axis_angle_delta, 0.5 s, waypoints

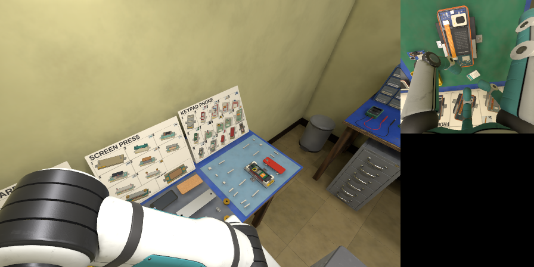R 347 506 134, 0 0 -100, 87 50 0, 44, tips 0 -30 133, 113 -36 129, 18 24 133, -17 24 132, -112 -37 129. Base. Camera 8 141 849, 58 -44 -69, -60 -80 0

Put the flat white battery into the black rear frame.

position: 6.3 1.0 -5.6; rotation: -0.83 0.55 -0.02 0.3; gripper: 4.3; thumb: 0.0 0.1 0.0; index: 0.0 0.0 0.0; middle: -0.1 0.0 0.0; ring: -0.1 0.0 0.0; little: 0.0 0.0 0.0
base: 0.0 0.0 0.0
